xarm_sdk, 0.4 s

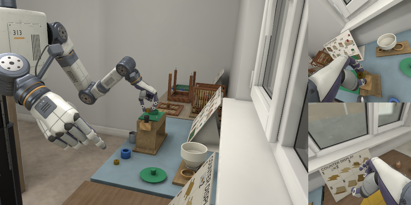R 568 -312 355, 50 50 -71, 71 -71 0, 40, tips 15 9 124, 15 85 125, 6 44 74, -10 40 66, -22 39 59. L 509 294 235, 0 -1 -100, -87 -49 0, 19, tips 15 -29 124, 24 -62 125, 6 -64 125, -10 -43 56, -22 -41 51. Base. Camera 818 -763 585, -25 93 -28, 96 27 5
right.set_servo_cartesian([567.5, -311.8, 354.7, -180.0, -44.8, 45.1])
right.set_gripper_position(353)
right.move_thumb(15.0, 9.3, 124.4)
right.move_index(15.0, 84.6, 125.3)
right.move_middle(6.0, 43.6, 73.9)
right.move_ring(-9.9, 39.8, 66.2)
right.move_little(-21.6, 39.5, 59.3)
left.set_servo_cartesian([508.5, 294.4, 234.8, 179.9, -0.4, -60.8])
left.set_gripper_position(166)
left.move_thumb(14.6, -29.4, 124.4)
left.move_index(23.8, -62.1, 125.4)
left.move_middle(6.2, -64.3, 124.9)
left.move_ring(-10.0, -42.9, 55.5)
left.move_little(-22.0, -41.5, 50.6)
base.move(0.0, 0.0, 0.0)

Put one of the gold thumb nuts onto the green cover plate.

right.set_gripper_position(351)
right.move_thumb(15.1, 9.3, 124.4)
right.move_index(14.9, 85.0, 125.3)
right.move_middle(6.3, 43.5, 73.8)
right.move_ring(-9.9, 39.9, 66.4)
right.move_little(-21.4, 39.5, 59.3)
left.set_servo_cartesian([532.5, 361.8, 216.8, 180.2, 0.0, -50.2])
left.set_gripper_position(36)
left.move_thumb(15.2, -39.8, 121.9)
left.move_index(22.8, -56.5, 123.9)
left.move_middle(6.2, -60.1, 123.3)
left.move_ring(-10.1, -43.2, 55.4)
left.move_little(-21.4, -41.1, 50.8)
base.move(0.0, 0.1, 0.0)
